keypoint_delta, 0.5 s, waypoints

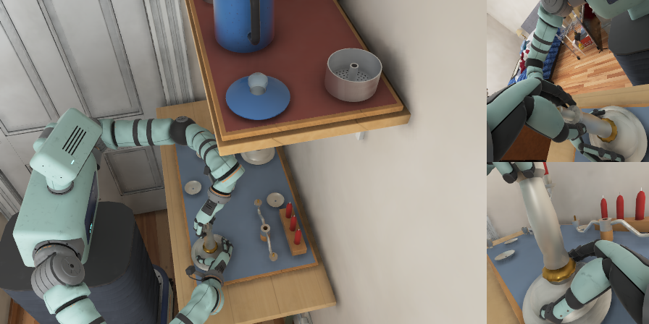R -132 1237 647, -45 50 74, 83 -7 56, 81, tips 13 -7 102, 20 89 104, 5 90 105. L -134 1102 648, -1 100 0, 60 1 80, 28, tips 14 -18 104, 21 -58 105, 5 -59 105. Base. Camera 1273, -2 78 63, 100 3 0

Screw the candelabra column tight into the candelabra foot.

R500502500504499502497500497t496502500i500499501m499497501 L499501500476499523528500479t499506500i500493500m500494500 B500500500
